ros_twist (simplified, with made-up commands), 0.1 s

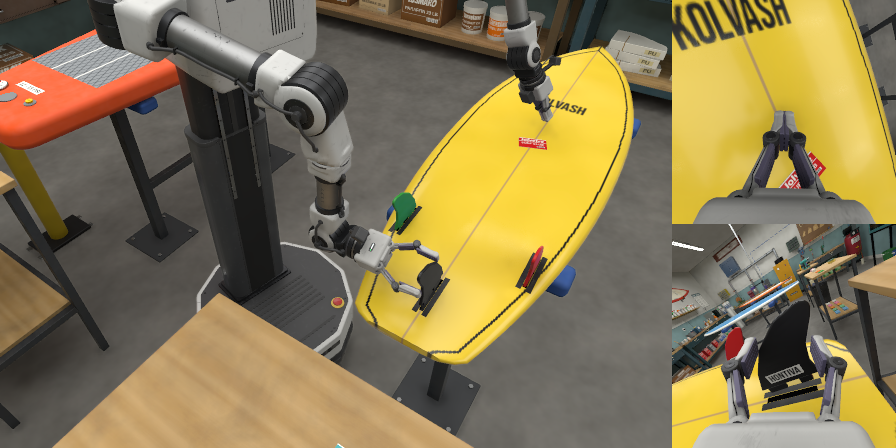R 629 -24 63, 97 26 1, 24 -87 -44, 67. L 450 731 18, 33 42 -85, 94 -20 27, 0. Camera 975 -548 773, -55 48 -69, 67 74 -1

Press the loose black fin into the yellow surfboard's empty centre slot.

right_twist: {linear: {x: 0.000, y: 0.000, z: 0.000}, angular: {x: 0.00, y: 0.00, z: 0.00}}
right_gripper: {position: 0.057}
left_twist: {linear: {x: 0.000, y: 0.000, z: 0.000}, angular: {x: 0.00, y: 0.00, z: 0.00}}
left_gripper: {position: 0.000}
